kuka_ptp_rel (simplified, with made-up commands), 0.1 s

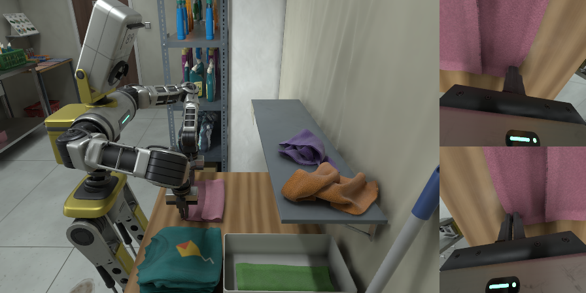R joints 95 27 -127 123 -109 51 10, 302 -73 846, 0 14 -99, 100 0 0, 5. L joints 85 43 -117 126 -112 68 -2, 305 148 846, 0 0 -100, -100 0 0, 0. Torso joints 444. Base. Camera 462 -931 1559, -3 89 -45, 100 3 -1

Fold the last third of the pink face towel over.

R: PTP_REL {A1 0.00, A2 0.01, A3 -0.01, A4 0.04, A5 -0.05, A6 0.00, A7 0.04}
R: GRIP(6.7)
L: PTP_REL {A1 0.46, A2 0.11, A3 0.31, A4 0.50, A5 0.51, A6 0.43, A7 0.11}
L: GRIP(0.6)
